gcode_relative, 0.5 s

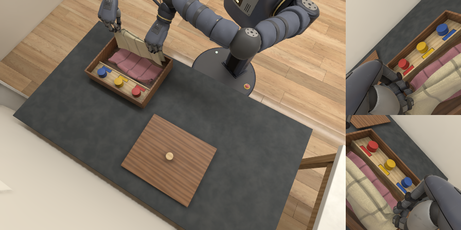R 654 -224 160, 0 0 -100, 79 62 0, 0, tips 16 30 124, 23 44 123, 6 45 124, -10 43 56, -22 42 51. L 571 -44 159, 0 1 -100, -95 -31 0, 0, tips 18 -34 124, 24 -50 124, 6 -46 125, -10 -43 56, -22 -42 51. Base. Camera 813 449 870, -19 -26 -95, -83 56 1

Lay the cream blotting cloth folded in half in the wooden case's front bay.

T1 G91 G1 X-4.8 Y-2.8 Z-47.9
T2 G91 G1 X-4.7 Y-2.1 Z-48.1
